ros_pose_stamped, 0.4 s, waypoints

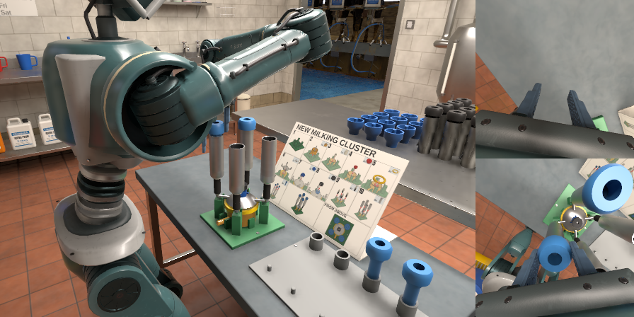R 302 54 311, -1 0 -100, 77 -64 0, 51. L 369 330 134, 0 0 -100, 79 -62 0, 46. Base. Camera -132 -722 601, 50 76 -40, 84 -55 1
right_pose: {position: {x: 0.3022, y: 0.0544, z: 0.3105}, orientation: {x: -0.905, y: -0.425, z: 0.002, w: 0.001}}
right_gripper: {position: 0.0510}
left_pose: {position: {x: 0.3694, y: 0.3295, z: 0.1343}, orientation: {x: 0.900, y: 0.436, z: -0.002, w: 0.001}}
left_gripper: {position: 0.0464}
base: {forward: 0.0000, left: 0.0000, turn_left: 0.000}

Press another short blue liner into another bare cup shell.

right_pose: {position: {x: 0.3022, y: 0.0555, z: 0.2902}, orientation: {x: -0.905, y: -0.425, z: 0.001, w: 0.002}}
right_gripper: {position: 0.0428}
left_pose: {position: {x: 0.3694, y: 0.3296, z: 0.1341}, orientation: {x: 0.900, y: 0.436, z: -0.002, w: 0.001}}
